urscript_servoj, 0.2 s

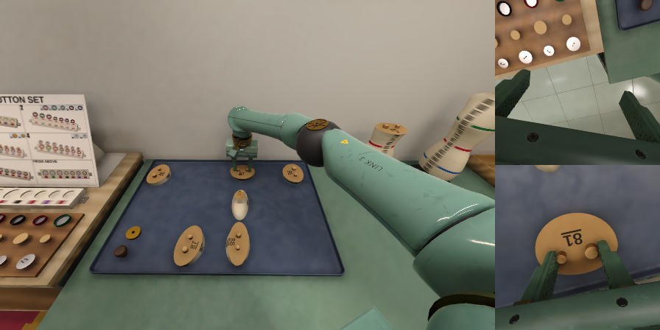R joints 92 13 -105 31 128 -89 72, 664 -223 33, 0 2 -100, 47 88 2, 49. L joints 100 58 -70 88 146 -143 34, 518 387 261, 0 0 -100, -78 -62 0, 110. Torso joints 280. Base. Camera 167 -32 523, 69 -29 -67, -39 -92 0
servoj([1.6110, 0.2228, -1.8411, 0.5329, 2.2404, -1.5522, 1.2483]) # right
rq_move(142) # right
servoj([1.7539, 1.0197, -1.2289, 1.5308, 2.5446, -2.4943, 0.5908]) # left
rq_move(0) # left
set_torso([0.280])
set_base([0.000, 0.000, 0.0000])

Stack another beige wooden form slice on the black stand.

servoj([1.6569, 0.2520, -1.8615, 0.6011, 2.2659, -1.5760, 1.2919]) # right
rq_move(165) # right
servoj([1.7585, 1.0213, -1.2306, 1.5322, 2.5489, -2.4966, 0.5932]) # left
set_torso([0.279])
